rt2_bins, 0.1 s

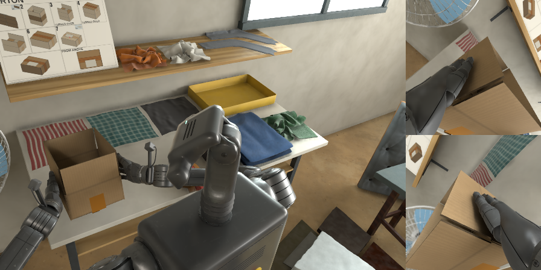R 514 17 980, 40 90 -15, 83 -43 -36, 30, tips 55 104 74, 27 144 97, 4 154 101, -18 145 97, -40 123 85. L 520 106 979, 25 -96 -14, -88 -29 37, 30, tips 55 -104 74, 27 -144 97, 4 -154 102, -17 -145 98, -40 -124 84. Base. Camera -304 356 1805, 58 -55 -60, -63 -77 10

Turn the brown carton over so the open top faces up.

0 128 130 122 127 118 129 184 128 128 128 128 128 128 128 128 128 128 128 128 128 128 128 127 131 121 128 117 128 181 128 128 128 128 128 128 128 128 128 128 128 128 128 128 128 128 128 128
